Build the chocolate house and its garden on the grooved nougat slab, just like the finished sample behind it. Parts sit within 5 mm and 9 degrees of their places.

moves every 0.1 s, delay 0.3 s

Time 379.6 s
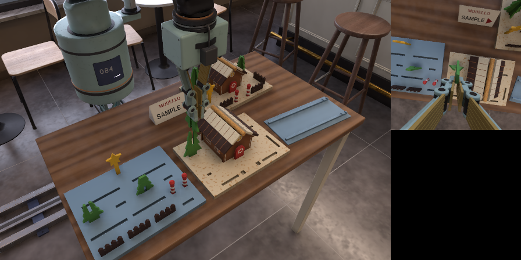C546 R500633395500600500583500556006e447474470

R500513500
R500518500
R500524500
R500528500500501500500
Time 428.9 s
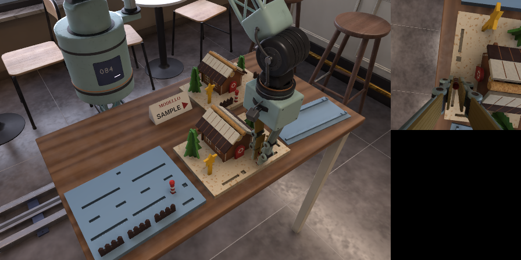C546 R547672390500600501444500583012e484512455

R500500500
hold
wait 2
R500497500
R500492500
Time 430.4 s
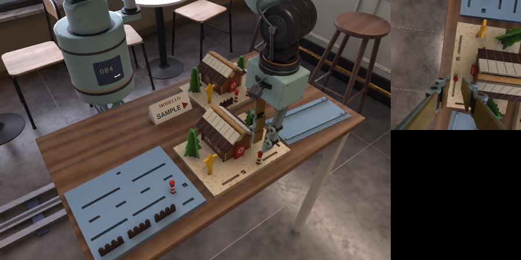C546 R545652389500600500444500583029e477501460

R452486481
R450492479
R449495479
R449498479500499501500
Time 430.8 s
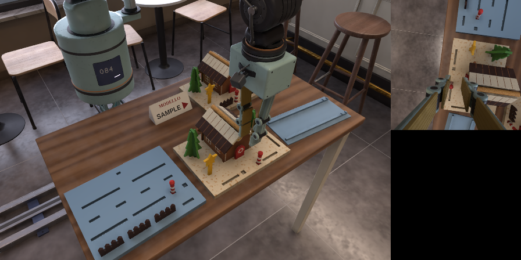C546 R531643384501600500443501582029e465493459

R449501479
R449507480
R451511480
R454519482
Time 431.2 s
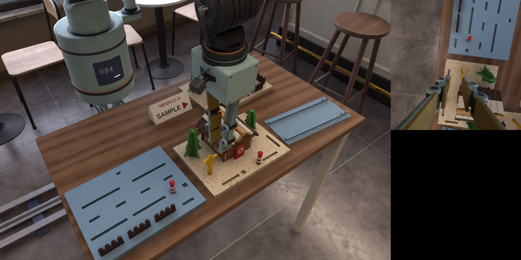C546 R510641375502600500443501582029e453489455

R460526484
R472529489
R483528493
R493524497499499502500
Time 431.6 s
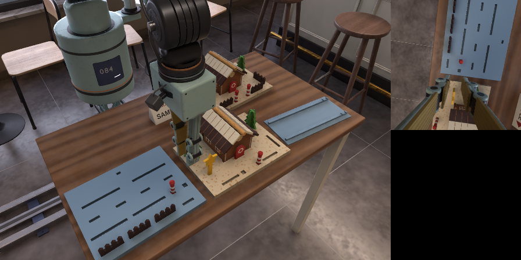C546 R490647368502600501443500582029e444490448

R497519499
R499512500
R499507500
hold
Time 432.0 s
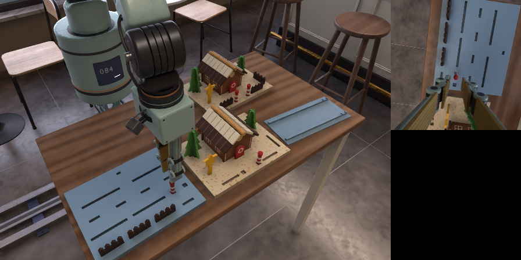C546 R484658365501600501442500581029e444495443

hold
hold
hold
R501502500
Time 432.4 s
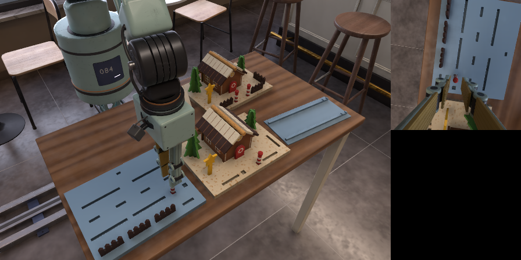C546 R483661365500600500442500581029e445496443

R501505500
R500514500
R500521500500501500500
R500523500
R500520500
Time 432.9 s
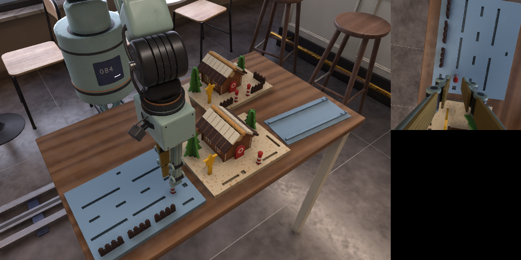C546 R484662365500600500442500581029e445497442

R500513500
R500509500
hold
R500502500
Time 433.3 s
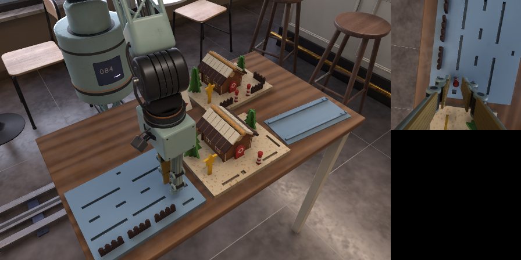C546 R484670365500600501443499582029e447502438

R500501500
R500501500500500500471
hold
hold
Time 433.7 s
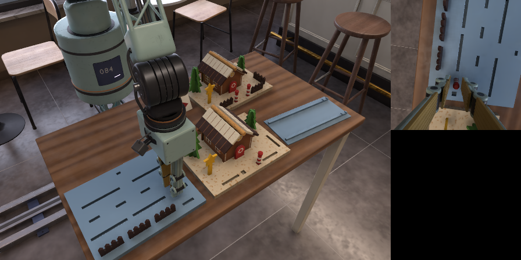C546 R484672365500600500443500582029e447502438

hold
hold
hold
hold
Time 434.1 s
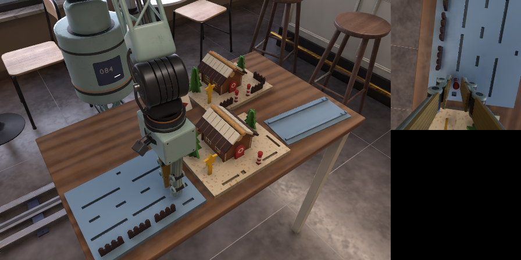C546 R484672365500600500443500582013e447502438

hold
R500496500
R500492500
R500483500
R501476500
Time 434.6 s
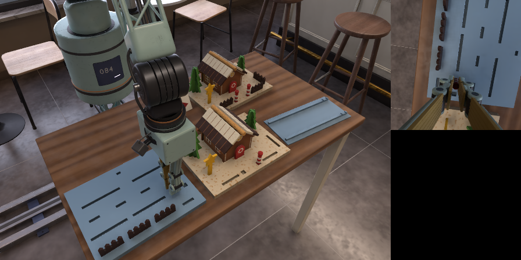C546 R484672365500600500443500582012e447502438

R504466502501500499500
R510461504502500499500
R521462507505500498500
R533466509506500498500
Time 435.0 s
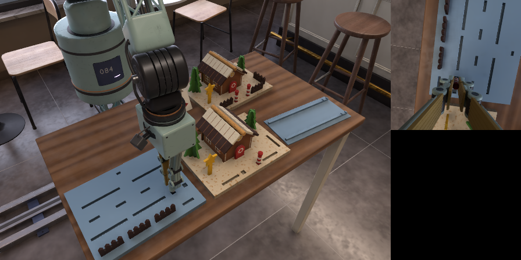C546 R484664365500600500443500582012e445497442

R544475512507500497500
R550483514507500496500
R554492515508501496500
R555499516508501495500
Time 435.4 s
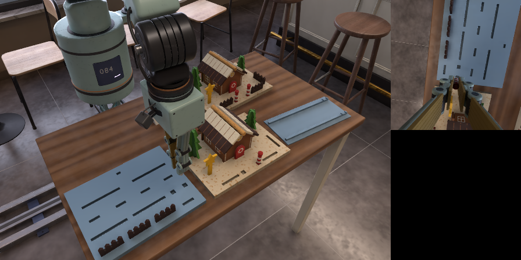C546 R494649368503600505443498582012e448493447

R555507516508501495500
R552513516507500494500
R544521513506500495500
R533526510504501496500
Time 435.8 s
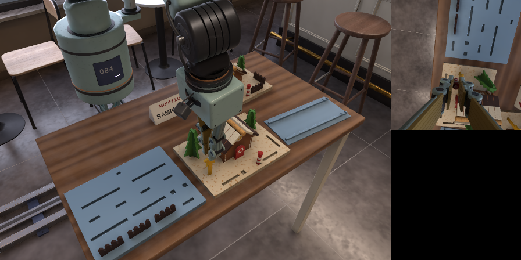C546 R515646374507599514443492582012e458500446

R521529505502501496500
R511530503
R504528501
R501526500
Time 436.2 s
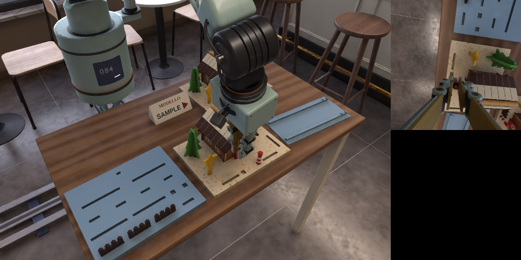C546 R532654379510597521443488582012e466510443

R499520499500500499500
R499515499
R500509500
hold
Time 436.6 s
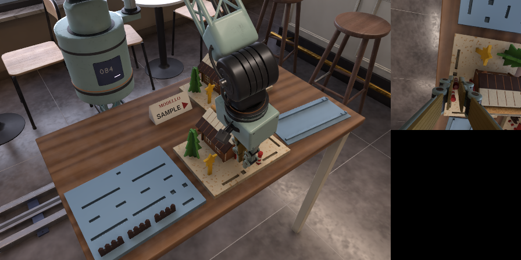C546 R533665379512597522443489581012e468515440

R500500500
R500500500
hold
hold
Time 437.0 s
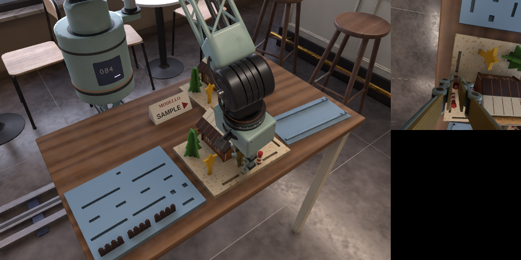C546 R533668379513597522443489581012e468516439

hold
R500502500
R499505500500501500500
R500506500
R500504499
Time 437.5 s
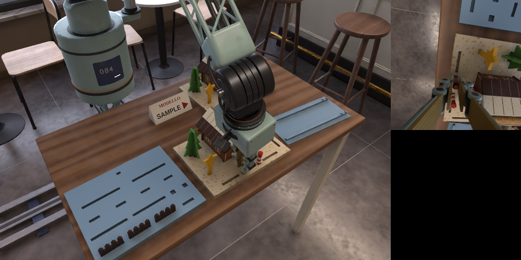C546 R533669379513597522443489581012e468516439

R501502498
R499501498
R498501499499500501500
R499501501495500503500
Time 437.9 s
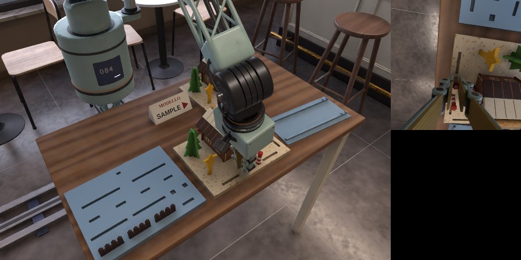C546 R533670379513597522444489582012e469518438

R501502504490500505500
R502501505488500506500
R503501505488500507500
R503502505489500507500
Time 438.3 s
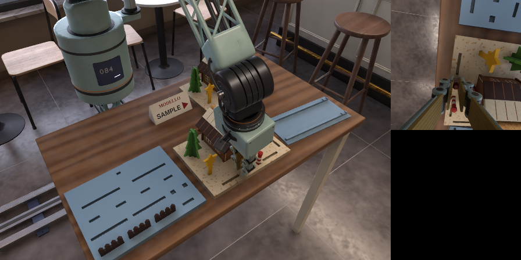C546 R533671379511598516444492583012e470515441

R503502505491499505500
R502502503494499503500
hold
hold
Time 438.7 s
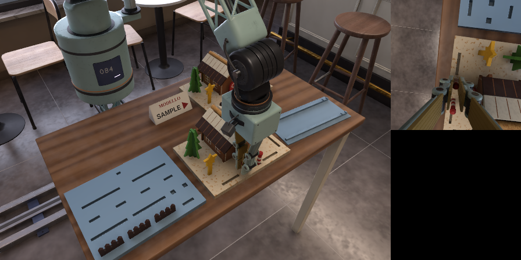C546 R534672381503600501444500583012e475510449

R501501500
hold
R500501500500500500517
R500501500
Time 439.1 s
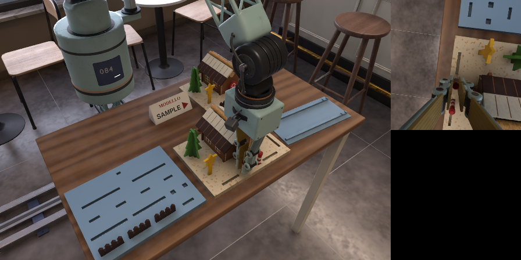C546 R534672381501600499444501583012e476510450

hold
hold
hold
hold
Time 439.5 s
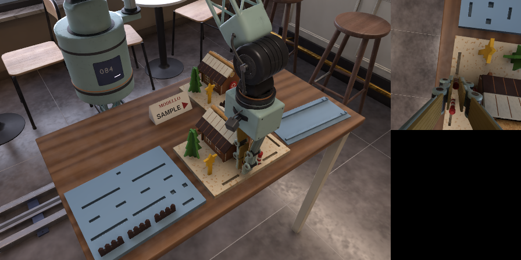C546 R534672381501600499444501583012e476510450

hold
hold
R500496500
R500492500
R500484500
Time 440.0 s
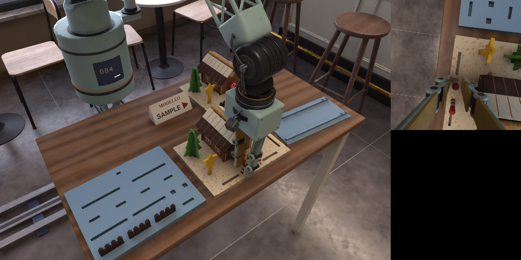C546 R534672381501600499444501583029e476510450

R500477500
R500467500
R499461500
R495463498
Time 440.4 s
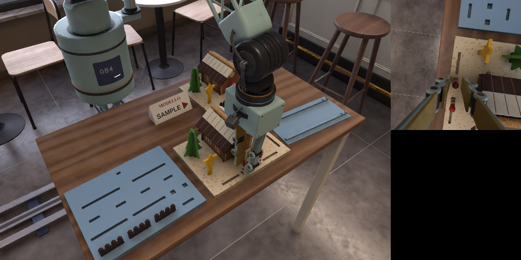C546 R534668381501600499444501583029e475507452

R490468494501500500493
R482474488
R473478483
R464483477
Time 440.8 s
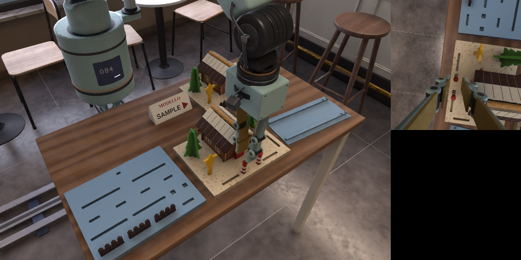C546 R533653381501600499444502583029e470499456

R458489472
R455494471
R455498471500499501500
R455502471
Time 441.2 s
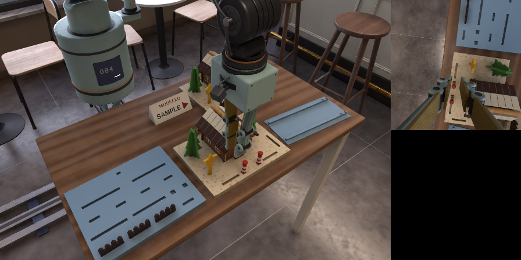C546 R521645373502600499444502583022e460495453

R455506470
R456510471500500502500
R458514472
R461522474
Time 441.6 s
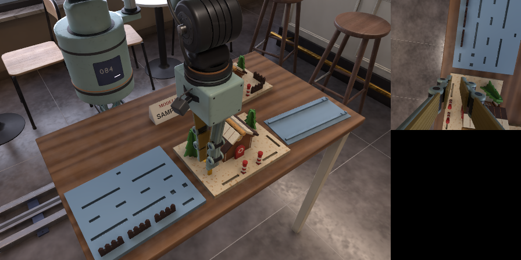C546 R502644362502600500443501582022e450495446

R465529477
R474532484
R484530490
R493524496
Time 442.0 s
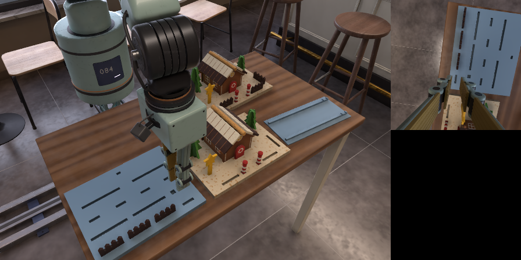C546 R485651351501600501443500582022e443501437

R498520498
R500512500
R500507500
hold
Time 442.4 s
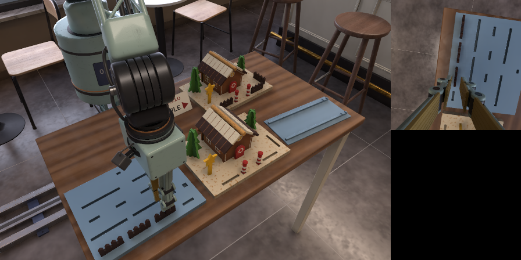C546 R479663347501600501443500582022e442507432

hold
hold
hold
R500503500500499500500
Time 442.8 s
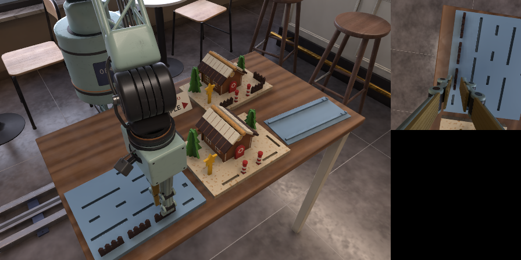C546 R479665347500600500443500582022e442507432

R500506500
R500512500
R500516500
R500517500
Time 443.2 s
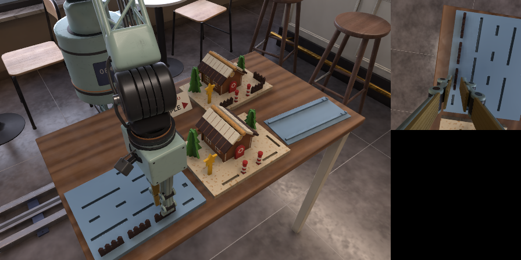C546 R479666347500600500442500582022e442508431

R500515500
R500510500
R500507500
R500503500
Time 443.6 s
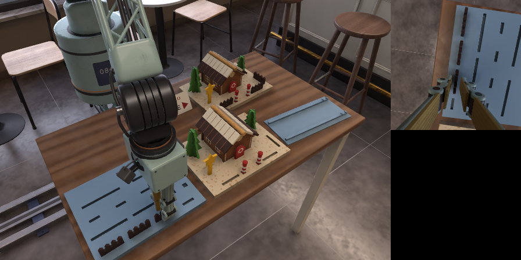C546 R479673347500600500442500582022e443511429

hold
hold
R500500500500500500478
hold
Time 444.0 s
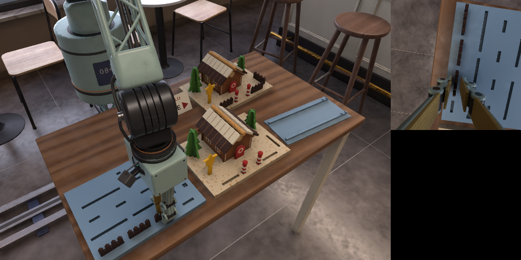C546 R479675347500600500442500582022e444512428

hold
hold
hold
hold
hold
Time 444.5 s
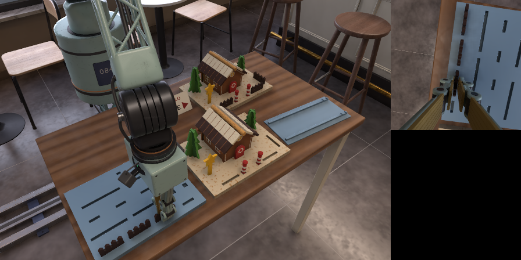C546 R479675347500600500442500582006e444512428

hold
R500496500
R500492500
R500486500
R501483501
R505484504
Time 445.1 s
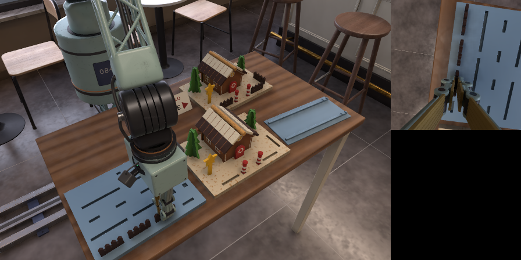C546 R479674347500600500442500582006e443511429

R512487508500500501500
R525488516
R537486524501500502500
R544486528501500503500
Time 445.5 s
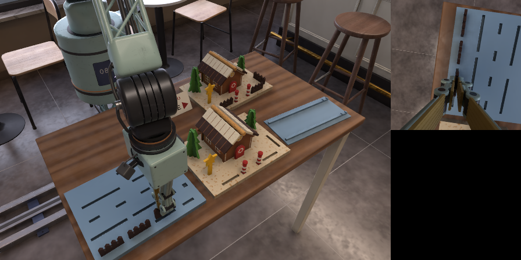C546 R481667348501600500442500582006e444508432

R546488529501500503500
R545490529501500503500
R545489529501500502500
R545489528502500502500
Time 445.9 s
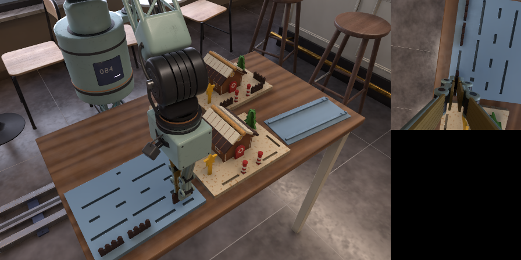C546 R496662357497600500442498582006e454505440

R545489529502501502500
R545490529502501503500
R546490529502500503500
R546489529502500503500
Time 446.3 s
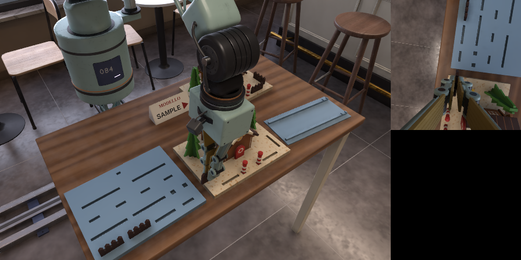C546 R514657369493600501443496582006e466504447

R545490529
R545490529501501502500
R544492528501500502500
R541498526501500502500
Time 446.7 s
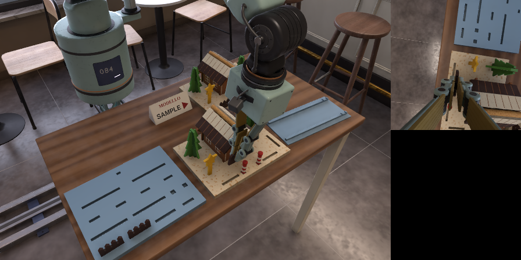C546 R533653381489599503444491582006e478507455

R535505522501500501500
R526513516
R517519511501500500500
R510525507
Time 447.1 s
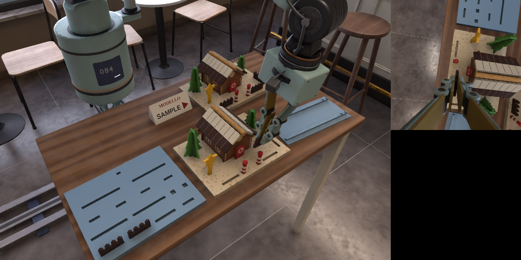C546 R551651392485599503444489582006e489512461

R506530504
R503530502
R501526501
R500519500
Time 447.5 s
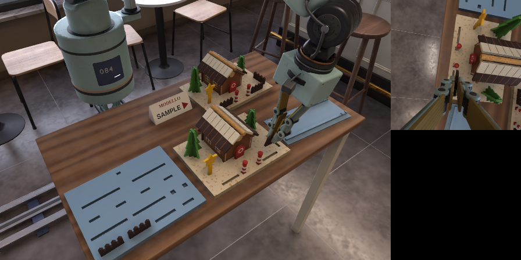C546 R557659396484599504445487582006e494519460

R500513500
R500507500
hold
R500501500
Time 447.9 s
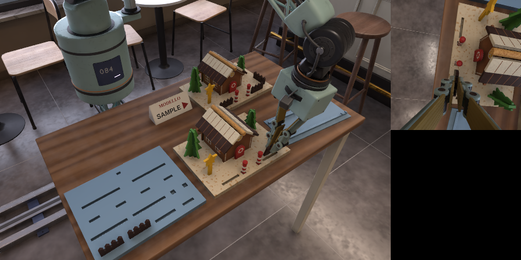C546 R558669396484599504444488582006e496523459

hold
hold
R500501499
R500503499500501500500
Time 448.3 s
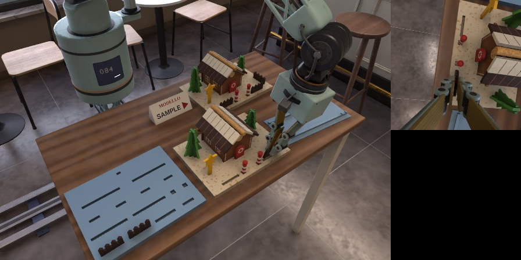C546 R558670396485599504444488582006e496523459

R499505499
R500504499
R501502499
R502501500
R502501501500500499500
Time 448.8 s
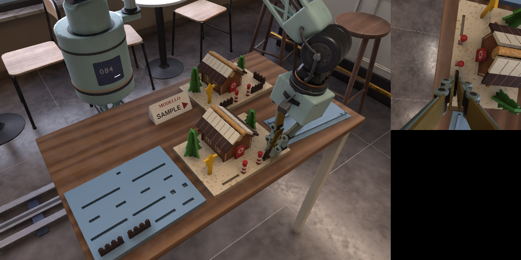C546 R558672396485599504445488583006e497524458

R501502502499500496500
R499502501498500492500
R497503501498501490500
R497504501499501491500
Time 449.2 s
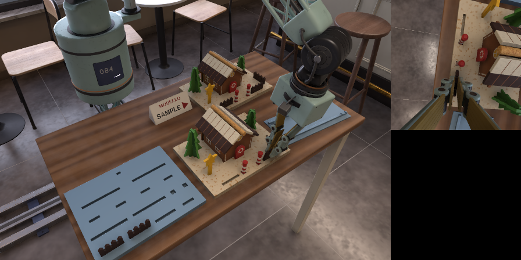C546 R558672396485599504445488583006e496523458

R497504500499500494500
R498504500
R499502500500500499500
hold
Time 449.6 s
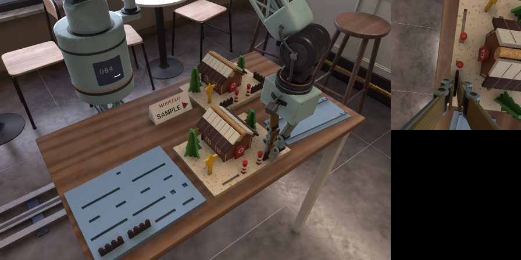C546 R557674396498600501444499583006e490515459

hold
R500501500500500500516
hold
hold
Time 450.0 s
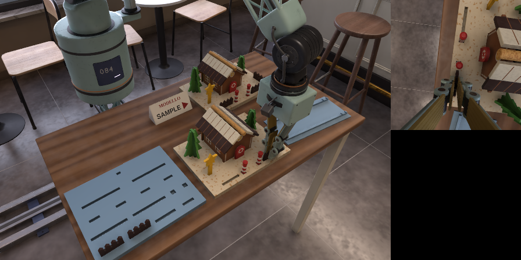C546 R557674396500600500444500583006e490515459

hold
hold
hold
hold
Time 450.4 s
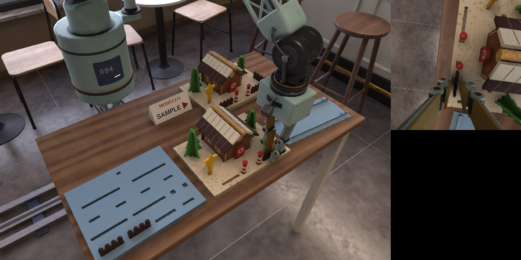C546 R557675396500600501444500583022e490515458

hold
R500496500
R500491500
R500483500
R500476500
R499467500
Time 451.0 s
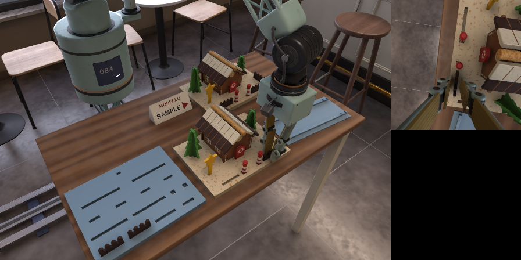C546 R557673396500600500444500583022e490514459

R498459499
R495458496
R490461493
R483469489
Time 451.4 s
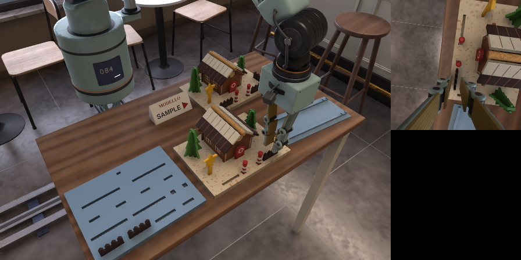C546 R557660396501600500444500583022e486507462

R477477484
R467488477
R458495472
R453500469
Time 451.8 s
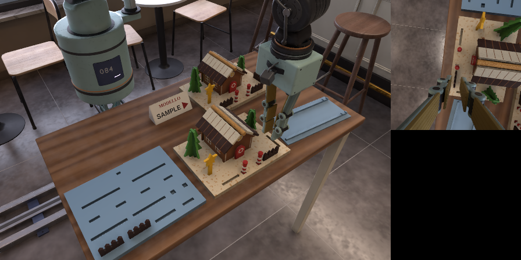C546 R550647392501600500444501583022e479500463

R453502469
R454503469500499501500
R453503469
R453503469
